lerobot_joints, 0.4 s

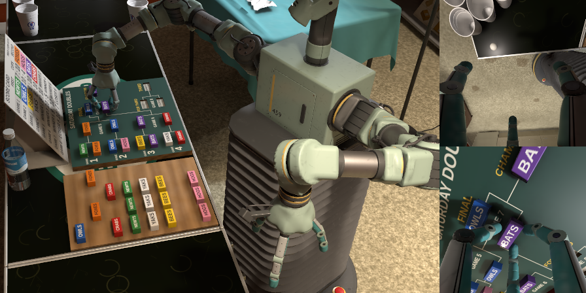R joints 50 95 -74 82 -104 75 -9, 298 -676 734, 5 -1 -100, -90 43 -5, 41, tips 0 -31 146, 22 15 145, -23 15 146. L joints 131 50 -116 84 -108 123 -102, 496 363 1044, 0 0 -100, 0 -100 0, 142, tips 0 82 147, 71 -41 147, -71 -41 147. Torso joints 243. Base. Camera 1122 836 1928, -52 -57 -63, -76 65 5
{"right_j1.pos": 49.5, "right_j2.pos": 95.2, "right_j3.pos": -73.7, "right_j4.pos": 82.4, "right_j5.pos": -103.9, "right_j6.pos": 75.2, "right_j7.pos": -9.4, "right_grip.pos": 29, "right_thumb_x.pos": 0.0, "right_thumb_y.pos": -30.6, "right_thumb_z.pos": 146.4, "right_index_x.pos": 22.2, "right_index_y.pos": 14.9, "right_index_z.pos": 145.5, "right_middle_x.pos": -23.4, "right_middle_y.pos": 15.1, "right_middle_z.pos": 145.9, "left_j1.pos": 130.7, "left_j2.pos": 49.7, "left_j3.pos": -116.2, "left_j4.pos": 84.0, "left_j5.pos": -108.2, "left_j6.pos": 122.8, "left_j7.pos": -102.3, "left_grip.pos": 100, "left_thumb_x.pos": 0.0, "left_thumb_y.pos": 82.0, "left_thumb_z.pos": 146.6, "left_index_x.pos": 71.1, "left_index_y.pos": -41.0, "left_index_z.pos": 146.5, "left_middle_x.pos": -71.1, "left_middle_y.pos": -41.1, "left_middle_z.pos": 146.5, "t1.pos": 243.2, "forward.pos": 0.0, "left.pos": 0.0, "turn_left.pos": 0.0}

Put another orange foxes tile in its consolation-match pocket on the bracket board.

{"right_j1.pos": 51.0, "right_j2.pos": 95.2, "right_j3.pos": -68.4, "right_j4.pos": 87.8, "right_j5.pos": -110.0, "right_j6.pos": 82.9, "right_j7.pos": -5.6, "right_grip.pos": 31, "right_thumb_x.pos": 0.0, "right_thumb_y.pos": -30.4, "right_thumb_z.pos": 146.2, "right_index_x.pos": 26.0, "right_index_y.pos": 14.9, "right_index_z.pos": 146.5, "right_middle_x.pos": -26.2, "right_middle_y.pos": 15.0, "right_middle_z.pos": 146.2, "left_j1.pos": 130.7, "left_j2.pos": 49.7, "left_j3.pos": -116.2, "left_j4.pos": 83.9, "left_j5.pos": -108.2, "left_j6.pos": 122.8, "left_j7.pos": -102.3, "left_grip.pos": 100, "left_thumb_x.pos": 0.0, "left_thumb_y.pos": 82.0, "left_thumb_z.pos": 146.6, "left_index_x.pos": 71.1, "left_index_y.pos": -41.0, "left_index_z.pos": 146.5, "left_middle_x.pos": -71.1, "left_middle_y.pos": -41.1, "left_middle_z.pos": 146.5, "t1.pos": 243.2, "forward.pos": 0.0, "left.pos": 0.1, "turn_left.pos": 0.0}
